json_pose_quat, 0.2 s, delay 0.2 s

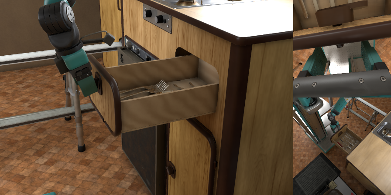R 418 -9 685, 29 1 -96, 1 -100 0, 72. Camera 228 -867 1056, 35 83 -43, 92 -39 -1
{"arm": {"position": [0.418, -0.009, 0.685], "rotation": [0.003, -0.989, -0.005, -0.148], "gripper": 0.072}}

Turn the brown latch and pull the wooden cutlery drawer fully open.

{"arm": {"position": [0.372, -0.010, 0.679], "rotation": [0.003, -0.989, -0.006, -0.148], "gripper": 0.094}}
